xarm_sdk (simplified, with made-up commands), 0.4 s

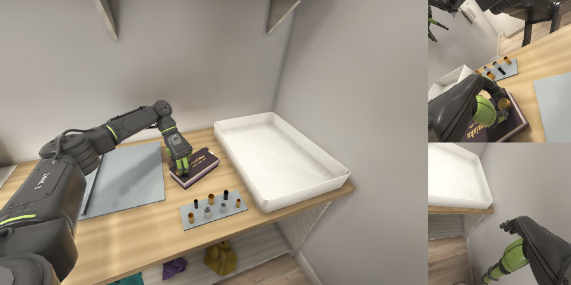R 379 -304 242, 0 0 -100, 100 0 0, 96, tips 15 -12 123, 21 106 124, 4 106 125, -13 107 122, -28 104 102. L 472 331 68, -5 -5 -100, 46 88 -6, 20, tips 15 -29 124, 24 -65 126, 6 -63 125, -10 -43 56, -22 -42 51. Base. Camera 102 33 545, 73 31 -61, 39 -92 0
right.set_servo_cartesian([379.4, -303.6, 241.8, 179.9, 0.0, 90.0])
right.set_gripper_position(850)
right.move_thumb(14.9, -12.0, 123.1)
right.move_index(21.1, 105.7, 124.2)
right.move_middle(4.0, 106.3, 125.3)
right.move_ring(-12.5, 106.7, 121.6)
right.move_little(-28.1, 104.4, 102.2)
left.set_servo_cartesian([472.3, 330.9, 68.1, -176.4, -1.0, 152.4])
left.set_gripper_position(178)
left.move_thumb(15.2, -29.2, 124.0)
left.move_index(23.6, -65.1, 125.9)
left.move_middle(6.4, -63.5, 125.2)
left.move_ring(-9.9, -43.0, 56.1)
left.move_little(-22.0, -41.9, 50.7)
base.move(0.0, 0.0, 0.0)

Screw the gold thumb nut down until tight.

right.set_servo_cartesian([378.6, -303.6, 242.1, 179.9, 0.0, 90.0])
left.set_servo_cartesian([471.4, 332.2, 68.3, -176.7, -1.5, 149.0])
left.set_gripper_position(45)
left.move_thumb(16.3, -44.8, 119.8)
left.move_index(22.1, -55.3, 122.9)
left.move_middle(6.4, -57.1, 123.1)
left.move_ring(-10.1, -42.9, 56.0)
left.move_little(-21.7, -42.0, 50.7)
base.move(-0.1, 0.1, 0.0)
